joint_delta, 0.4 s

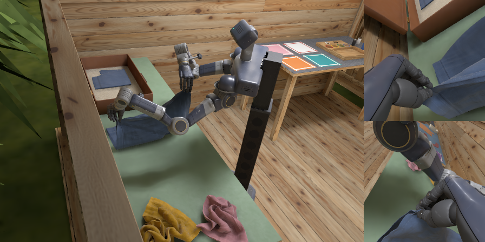R joints -9 75 -40 86 98 -94 -28, 295 152 300, -16 19 -97, -50 83 24, 0, tips 14 41 125, 22 50 125, 4 50 127, -13 47 122, -28 49 110. L joints 50 74 -38 51 71 -92 -49, 593 423 181, 0 0 -100, -78 63 0, 0, tips 16 -40 124, 22 -52 126, 4 -47 125, -13 -47 121, -28 -49 110. Torso joints 526. Base. Camera -79 1647 1165, 21 -79 -58, -95 -31 9

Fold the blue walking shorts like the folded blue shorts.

Rt508546470i496473484m501484490r500500500l500500500 Lt506456471i496529484m502513492r500500500l500500500 B500500500
